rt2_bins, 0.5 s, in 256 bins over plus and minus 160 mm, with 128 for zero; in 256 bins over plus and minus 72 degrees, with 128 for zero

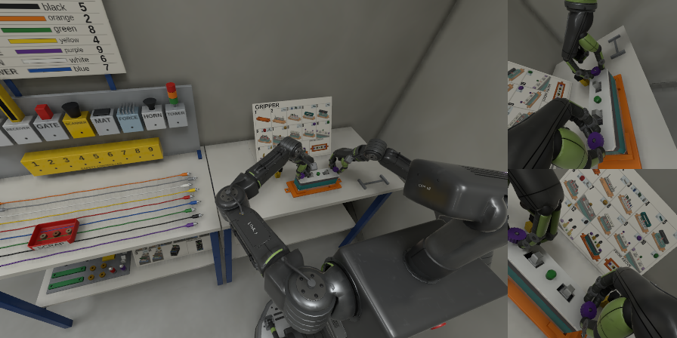R 521 -217 97, 0 -2 -100, 98 19 -1, 19, tips 14 29 124, 24 63 125, 6 63 125, -10 40 60, -21 40 54. L 521 -44 97, -2 1 -100, -38 93 1, 19, tips 16 -30 125, 23 -63 126, 6 -64 125, -10 -41 59, -22 -40 53. Base. Camera -38 390 815, 65 -24 -72, -28 -96 7

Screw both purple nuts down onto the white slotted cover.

0 127 128 128 129 127 82 201 126 117 130 129 134 129 128 133 129 128 128 128 128 128 127 128 128 128 127 127 82 201 128 141 131 129 121 130 128 123 129 128 128 128 128 128 128 128 128 128
